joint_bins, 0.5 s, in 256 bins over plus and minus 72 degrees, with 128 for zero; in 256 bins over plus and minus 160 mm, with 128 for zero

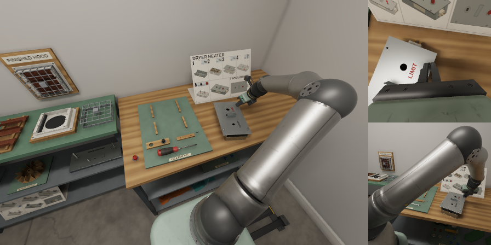R joints 76 46 40 87 -8 39 -52, 516 -426 69, 45 7 -89, 15 -99 -1, 8. Torso joints 451. Camera 6 122 641, 63 -24 -74, -35 -94 0

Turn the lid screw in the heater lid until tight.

128 128 128 128 127 129 127 45 128
